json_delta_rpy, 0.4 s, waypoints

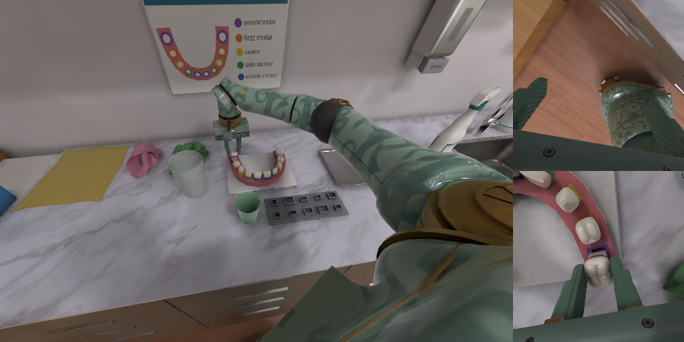R 627 -311 77, 5 -2 -100, 41 91 0, 27. L 406 336 56, 0 0 -100, 0 -100 0, 110. Base. Head -38 45. Camera 158 -50 507, 56 -43 -71, -61 -79 0

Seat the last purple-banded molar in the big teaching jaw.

{"right": {"position": {"x": 0.2, "y": 0.3, "z": -9.5}, "rotation": {"roll": 0.0, "pitch": 0.1, "yaw": 0.0}, "grip": 0.18}, "left": {"position": {"x": 0.1, "y": 0.1, "z": -0.1}}, "head": {"pan": 0.1, "tilt": 0.0}}
